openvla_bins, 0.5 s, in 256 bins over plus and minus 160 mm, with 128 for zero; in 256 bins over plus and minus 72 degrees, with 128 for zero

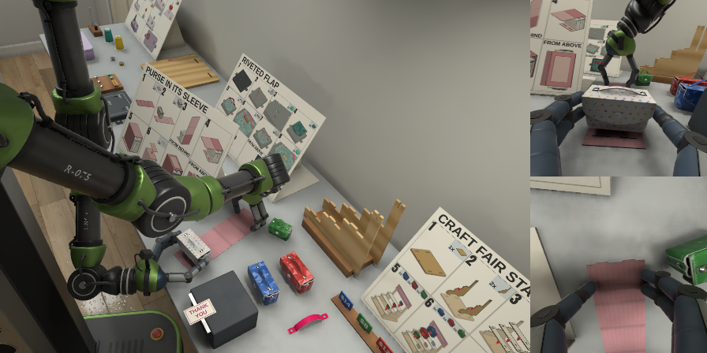R -53 116 1108, -8 73 68, 70 52 -48, 59, tips 0 -38 145, 12 38 146, -12 38 146. L -192 188 980, 70 -39 60, 70 53 -47, 87, tips 0 52 145, 12 -53 147, -12 -52 147. Base. Camera 1725, 9 -72 -69

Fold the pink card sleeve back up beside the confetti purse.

128 128 128 128 128 128 88 128 128 128 128 128 128 128 128 128 128 129 130 128 127 127 147 128 128 128 128 128 128 128 128 128 128 128 128
